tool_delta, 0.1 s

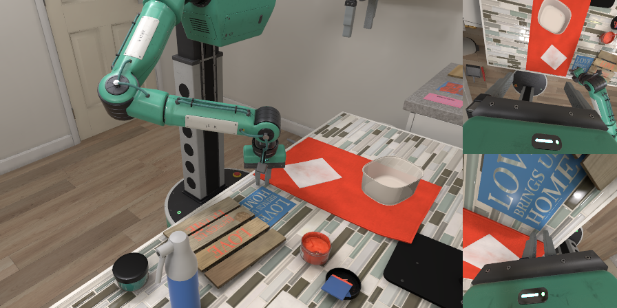R 87 617 841, 1 98 21, -100 1 -2, 15. L 329 218 965, 0 100 0, -67 0 -74, 110. Camera 1416, 0 53 85, 100 0 0

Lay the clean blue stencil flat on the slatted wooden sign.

R500501500 L500500500500500500500
